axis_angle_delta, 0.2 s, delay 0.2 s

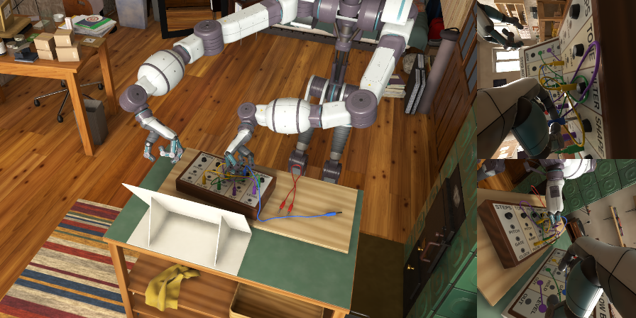R 880 -453 1006, 48 14 -87, -27 96 0, 35, tips 23 20 140, 23 96 142, 9 54 93. L 734 -177 930, 53 68 -51, -81 58 -7, 0, tips 24 -43 133, 28 -69 136, 9 -55 78. Base. Camera 1869 211 2044, -71 -26 -66, -38 92 4

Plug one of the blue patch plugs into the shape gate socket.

right position: 0.0 0.0 0.0; gripper: 3.5; thumb: 0.0 0.0 0.0; index: 0.0 0.0 0.0; middle: 0.0 0.0 0.0
left position: 0.0 0.0 0.0; rotation: 0.79 0.00 -0.61 0.2; thumb: 0.1 -1.0 -0.5; index: 0.1 1.0 -0.6; middle: 0.0 -0.1 0.0
base: 0.0 0.0 0.0
